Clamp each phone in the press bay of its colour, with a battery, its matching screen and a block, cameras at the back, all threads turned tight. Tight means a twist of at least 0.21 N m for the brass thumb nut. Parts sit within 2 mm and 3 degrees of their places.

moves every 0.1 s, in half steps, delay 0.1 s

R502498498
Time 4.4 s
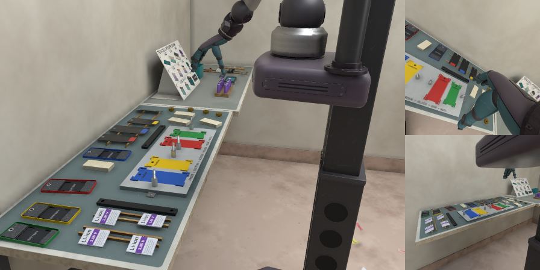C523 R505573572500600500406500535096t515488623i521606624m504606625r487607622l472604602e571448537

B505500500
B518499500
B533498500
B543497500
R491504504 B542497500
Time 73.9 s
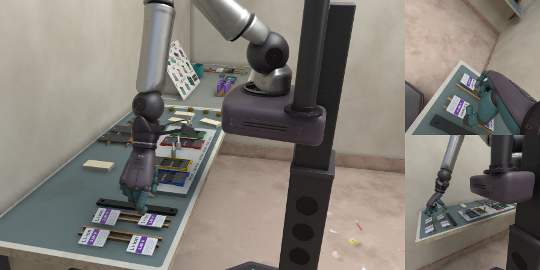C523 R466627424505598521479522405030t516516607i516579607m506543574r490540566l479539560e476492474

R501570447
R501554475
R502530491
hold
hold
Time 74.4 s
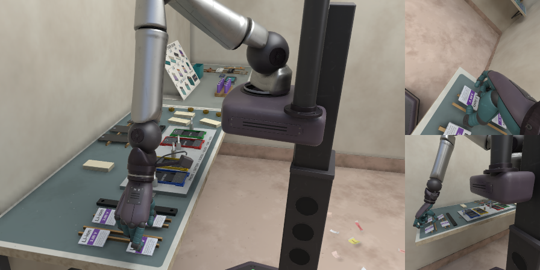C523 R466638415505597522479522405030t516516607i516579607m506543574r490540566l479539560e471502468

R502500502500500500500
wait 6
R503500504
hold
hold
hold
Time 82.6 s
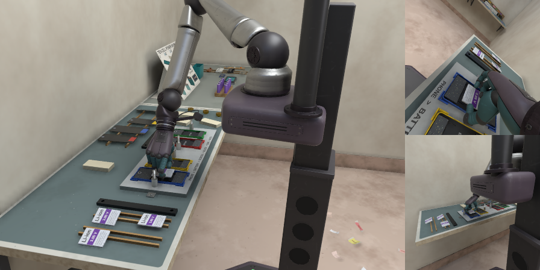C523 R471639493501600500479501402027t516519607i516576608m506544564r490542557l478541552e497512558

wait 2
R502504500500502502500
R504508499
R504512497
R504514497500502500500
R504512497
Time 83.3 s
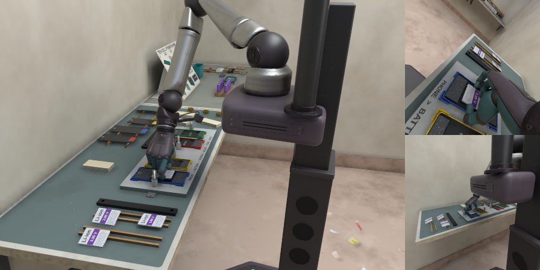C523 R471641493500600501478501402027t516519607i516576608m506544564r490542557l478541552e497514559

R502510500500502500500
R502506500
hold
hold
Ri500495498
R502500500t500501500i500498499
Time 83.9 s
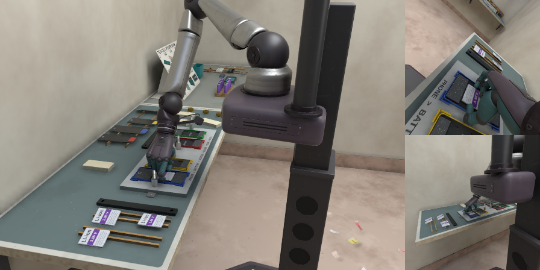C523 R471642493500600501478501403027t516519606i516576608m506544564r490542557l478541552e496515560

R502498500t500499500i500501500
R502496500t499497501i500503501
R502494500
R502488500t500498500i500502500
R502470500
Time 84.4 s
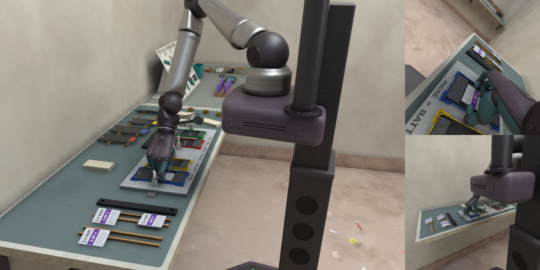C523 R471642493500600501477501403030t515516607i516579609m506544564r490542557l478541552e497514560

R502446500m500499504r500499502l500499502
R502416500m500500506r500499504l501498503
R502396500t500499500m500499507l501499505
R502406500m500500505
R504430499m500500504r500500502l500500503e531428469
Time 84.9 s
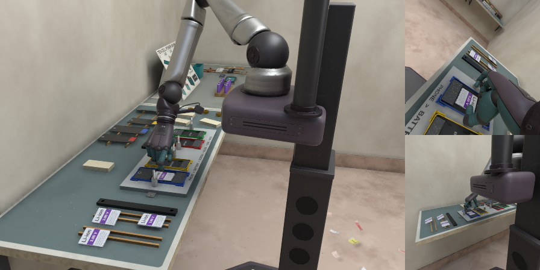C523 R471629493500600501477501403030t516516607i516579608m506543571r490541561l479539556e503499555

R504460499r500500502e516460480
Ri500499500r500500502l500500502e506480491
Rr500500502
Rr500500502
hold
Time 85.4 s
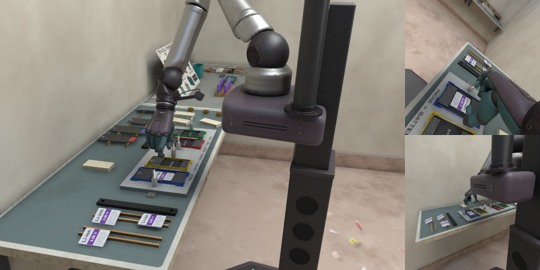C523 R471622493500600501477501403031t516516607i516578608m506544574r490541565l478539560e505494553

Rr500500501
R499498496
R489498478
R476498452
R458500415504500499500
R444500383510498498500
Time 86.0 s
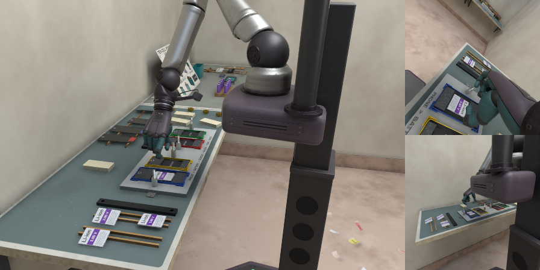C523 R469622489500600500477501403031t516515607i516578608m506544574r490541566l478539560e503494551

R433498359514498497500
R425498344516496497500
R422498338518498496500e401472294
R422498336518496496500e421476273
R423502334518496496500e446484264
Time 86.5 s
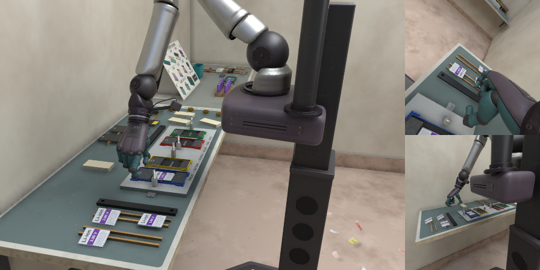C523 R453622459504599512479512403031t516515607i516578608m506544574r490541566l478539560e479491516

R423508334518496496500e465502268
R426522337516496497500e476526280
R430538345514496497500
R444560375510498498500
R459576408506498501500
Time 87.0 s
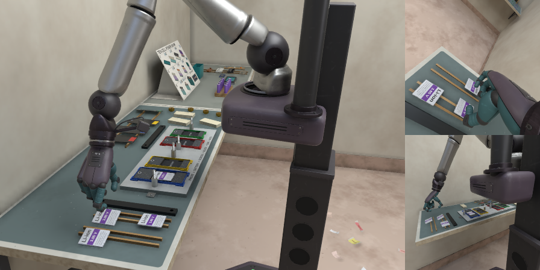C523 R439628429507597522482523404031t516515607i516578608m506544574r490541566l478539560e473496475

R477570448
R491554475
R498532492
hold
hold
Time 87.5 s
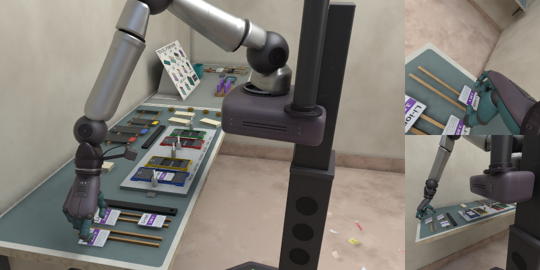C523 R436638422506597524482524405031t516515607i516578608m506544574r490541566l478539560e469506468

hold
hold
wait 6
R506514501505502503500
R506530501507502505500
R508538500
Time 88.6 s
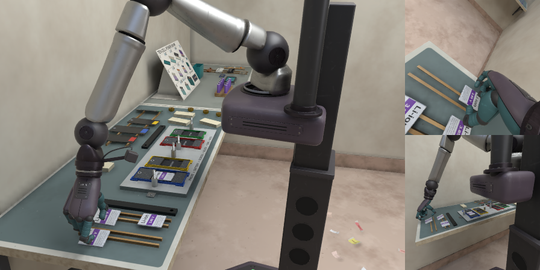C523 R436640422505597525482526405031t516515607i516578608m506544574r490541566l478539560e469507467

R504532501
R504522501
R500512502500500502500
R502506502
hold
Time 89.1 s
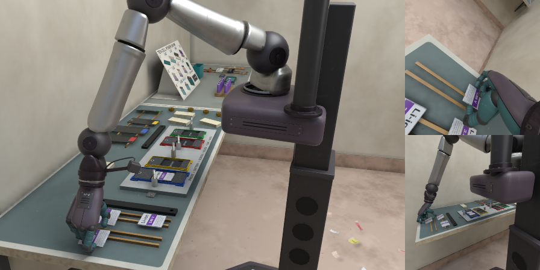C523 R436645422504596527481527406031t516515607i516578608m506544574r490541566l478539560e468510465

hold
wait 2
Rt500505499i499501500
hold
Rt501505500
Rt501503500
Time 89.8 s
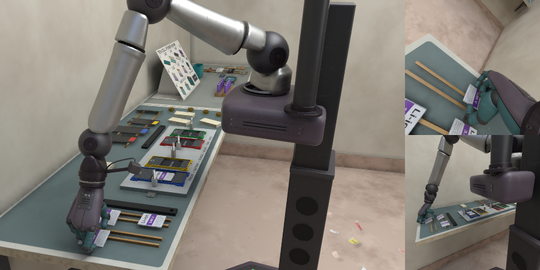C523 R436645422504596527481527406027t516520606i516579608m506544574r490541566l478539560e468510465

Rt500501500
Ri501497500
Rt500501499i501495499m500500497r500500497l501500497
hold
Rt500503499i500496499m500500497r500500497
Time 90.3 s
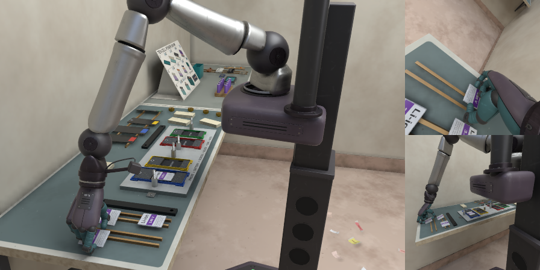C523 R436645422504596527481527406026t516520606i516577608m506544572r490541564l479539558e468510465

Rm500500497r500500497l500500498
Rm500500497l500500498
Rm500500497r500500497l500501498
Rm500500497l501501498
hold
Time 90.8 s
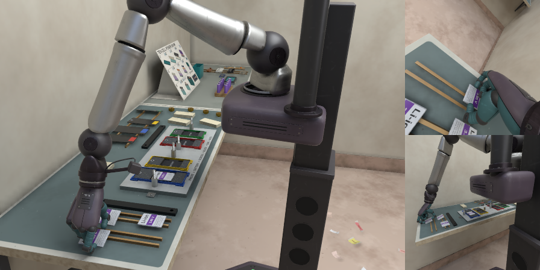C523 R436645422504596527481527406026t516520606i516577608m506544568r490540560l479540555e468510465

Rm500500497r500501498l500501498
hold
R502496502
R502494502
R502490500
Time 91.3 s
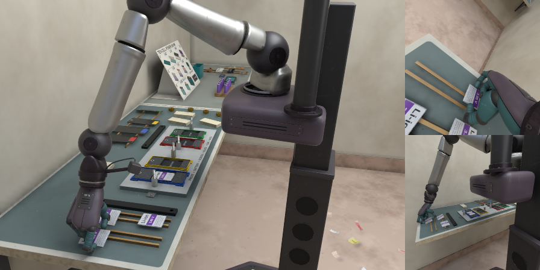C523 R436645422504596527481527406026t516520606i516577608m506544564r490541558l478541552e468510465

R502478502
R503460504
R510438518
R519418543498500500500
R534414577494500501500
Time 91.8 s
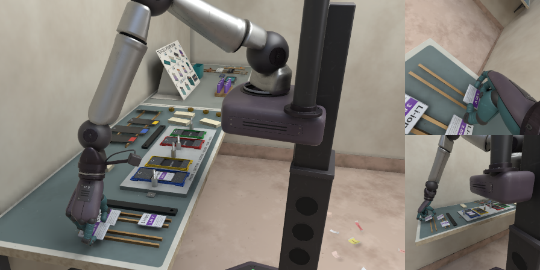C523 R437637424504596526481527406026t516520606i516577608m506544564r490541557l478541552e471503468

R549422609492502502500
R558442633490502502500e519438653
R566460644488502500500e519458674
R567476650486500501500e524480689
R569486651486500501500
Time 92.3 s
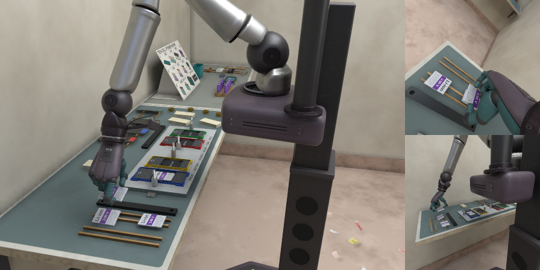C523 R447626448503598520480520404026t516520606i516577608m506544564r490541557l478541552e474491498

R570492653486500501500
R570496653486502503500
R570498653486502503500
R570498653486502503500
R570500653486502501500
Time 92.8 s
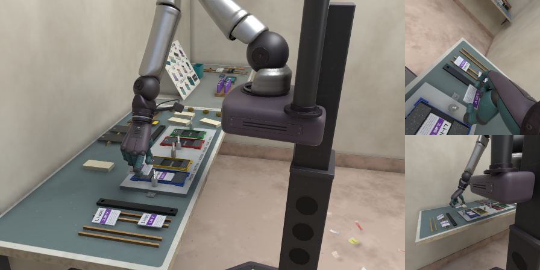C523 R460625478501599510479510403026t516520606i516577608m506544564r490541557l478541552e487494535

R570506653486502501500e616518631
R567516652486502501500e612522612
R567528648488502502500
R559542631
R547558603
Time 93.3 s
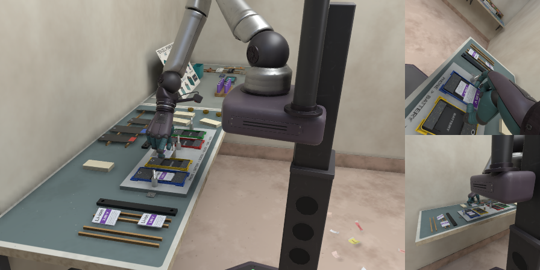C523 R473628507500600501478501402026t516520606i516577608m506544564r490541557l478541552e509499558

R534562567
R519554535
R509536514
hold
R502508502500500500500
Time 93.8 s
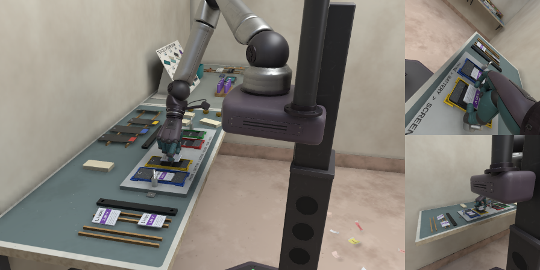C523 R477638515500600501478501403026t516520606i516577608m506544564r490541557l478541552e512507565

hold
hold
hold
hold
R500498498
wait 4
R502500498
hold
hold
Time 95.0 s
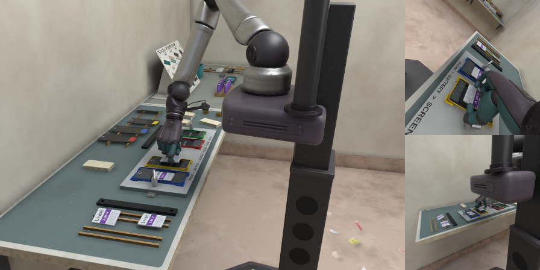C523 R477638515500600500478501403026t516520606i516577608m506544564r490541557l478541552e511508565

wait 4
Rt501504499m500501500r500501500
hold
hold
R500502498
R502506498
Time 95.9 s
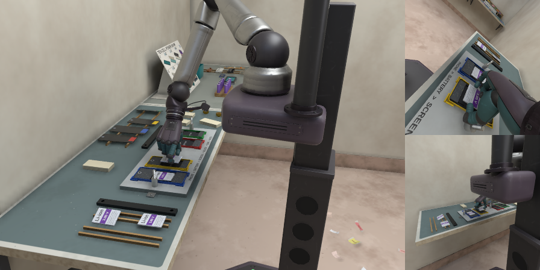C523 R477638515500600500478500403026t517520606i516577608m506545564r490542557l478541552e511508565

R502510498
R502514500
R502514500500502500500
R502514500
R502510500
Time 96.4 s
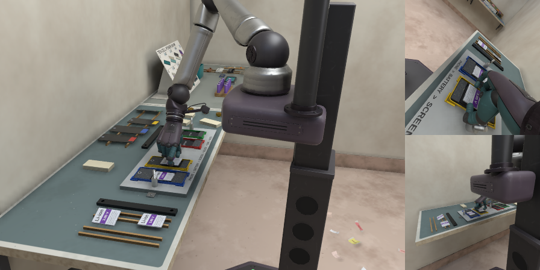C523 R477641515500600500477500403026t517520606i516577608m506545564r490542558l478541552e511510566

R502508500
hold
hold
hold
R502500500t500503500i500498500
R502498500t500501500i500499500
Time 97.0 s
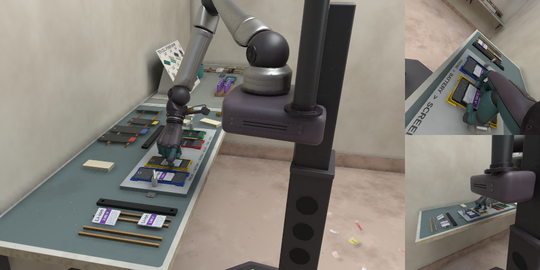C523 R477642515500600500477500403026t517520606i516577607m506545564r490542558l478541552e511511566

R502496500t499499500i500502501
R502494500t499498500i499502502
R502492498t500498500
R502488498
R502470498t500498501m500500501r500500501l500500501
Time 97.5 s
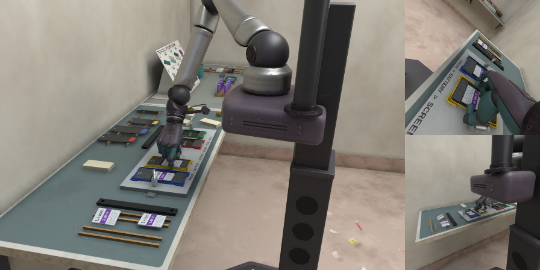C523 R477641515500600500477500403029t516518606i516579609m506545564r490542558l478541552e511511566

R502448498t499498501i500500499m500499505r500498503l501498503
R502418500t499498501m500500506r500497504l500498503e521420465
R500402500t499498501m500500506r500497504l500499502
R502410500m500500505r500500502l500500502
R502432498r500500502
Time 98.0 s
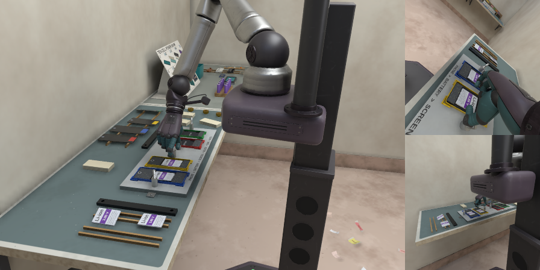C523 R476628515500600501477501403032t516515608i516579608m506544571r490539562l478539556e515496560

R502460498r500500502l500500502
Rr500500502
Rm500500501l500500502
Rr500501501
Rr500501501l501500501
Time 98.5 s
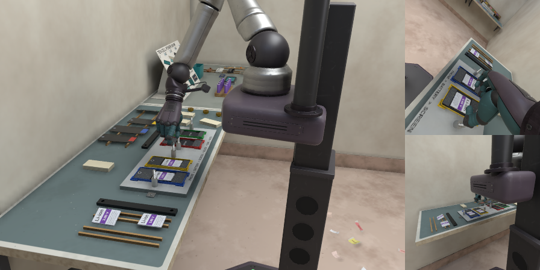C523 R476622515500600500477500403032t515515608i516579608m506544574r490540565l478539559e517492558

Rr500501501l501500501
R503500495i500499500
R499498476t500501499i500499499
R498498447
R492498408
R488500372500498500500
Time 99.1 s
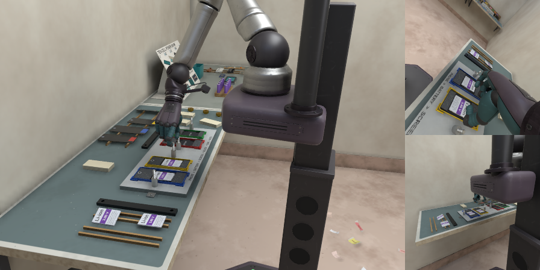C523 R476622509500600500477500403030t516516607i516578608m506544574r490540566l479539560e515492557

R487500345
R487500333500496502500
R487498327
R487500325498498502500
R487504325
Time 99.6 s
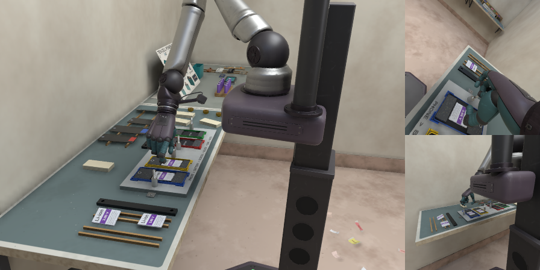C523 R473622477500600501479501402030t516516607i516578608m506544574r490540566l479539560e496497549

R487510325496498501500
R488524329
R487540337498498502500e384580401
R491562367498498502500e400600418
R495576403e421612443
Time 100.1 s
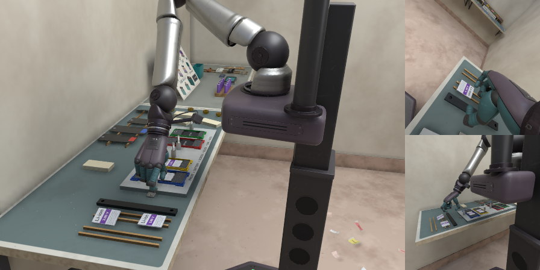C523 R470628445500600500480500402030t516516607i516578608m506544574r490540566l479539560e473509530

R499570445e449600470
R501554475e471576489
R502532491e486544503
Re495524503
hold
